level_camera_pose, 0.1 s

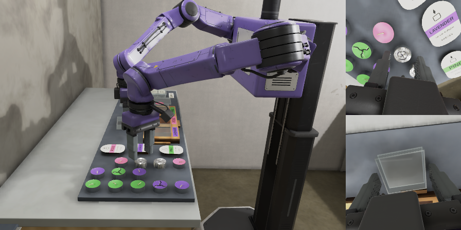R -151 412 1031, 0 100 0, -13 0 99, 90. L -73 398 744, 0 100 0, 71 0 71, 46. Base. Camera 454, 2 36 93, 100 -4 0
R462603508500600500487500599090 L482599436500600500571500571046 B500500500

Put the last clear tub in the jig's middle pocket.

R462605508500600500487500599090 L482600436
